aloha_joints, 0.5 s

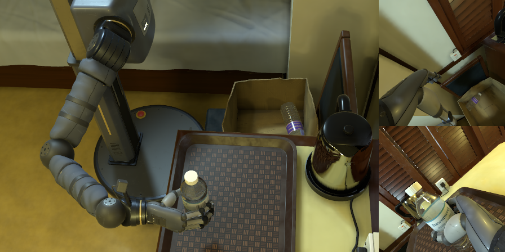R joints 135 125 -109 85 130 -54 17, 383 -637 1063, 66 72 -22, 74 -67 5, 52, tips 17 12 124, 21 79 125, 4 80 125, -13 80 121, -28 88 110. L joints 120 11 -84 82 -97 93 -110, 547 -28 1197, 0 0 -100, -100 0 0, 96, tips 15 12 123, 21 -106 124, 4 -106 125, -13 -107 122, -28 -104 102. Torso joints 636. Camera 560 -1222 2189, -17 57 -81, 98 13 -11
[2.101, 0.199, -1.470, 1.426, -1.694, 1.631, -1.924, 1.00, 0.015, 0.012, 0.123, 0.021, -0.106, 0.124, 0.004, -0.106, 0.125, -0.013, -0.107, 0.122, -0.028, -0.104, 0.102, 2.358, 2.175, -1.910, 1.486, 2.269, -0.950, 0.297, 0.54, 0.017, 0.012, 0.124, 0.021, 0.079, 0.125, 0.004, 0.080, 0.125, -0.013, 0.080, 0.121, -0.028, 0.088, 0.110, 0.636]

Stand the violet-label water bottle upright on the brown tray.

[2.101, 0.199, -1.470, 1.427, -1.694, 1.631, -1.924, 1.00, 0.015, 0.012, 0.123, 0.021, -0.106, 0.124, 0.004, -0.106, 0.125, -0.013, -0.107, 0.122, -0.028, -0.104, 0.102, 2.353, 2.170, -1.890, 1.463, 2.274, -0.974, 0.293, 0.93, 0.015, -0.006, 0.124, 0.021, 0.097, 0.125, 0.004, 0.099, 0.125, -0.013, 0.098, 0.122, -0.028, 0.102, 0.104, 0.636]
